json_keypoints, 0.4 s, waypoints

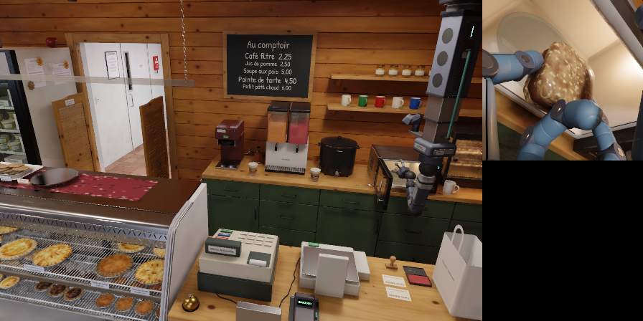R 478 -147 1114, 93 -29 -24, -29 -96 0, 56, tips 0 -35 145, 86 0 147, -1 38 148, 21 0 94. Base. Camera -1724 1421 2126, 92 -11 -37, -12 -99 1
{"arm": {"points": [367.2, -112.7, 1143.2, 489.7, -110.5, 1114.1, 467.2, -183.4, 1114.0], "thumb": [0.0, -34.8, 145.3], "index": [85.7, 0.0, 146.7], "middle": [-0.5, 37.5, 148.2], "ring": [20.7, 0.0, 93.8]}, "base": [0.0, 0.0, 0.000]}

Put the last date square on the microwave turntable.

{"arm": {"points": [371.1, -116.9, 1130.2, 491.3, -121.7, 1100.4, 473.0, -180.9, 1100.4], "thumb": [0.0, -30.8, 144.1], "index": [85.6, 0.0, 146.8], "middle": [0.0, 32.1, 147.1], "ring": [20.2, 0.0, 93.7]}, "base": [0.4, 0.1, 0.000]}
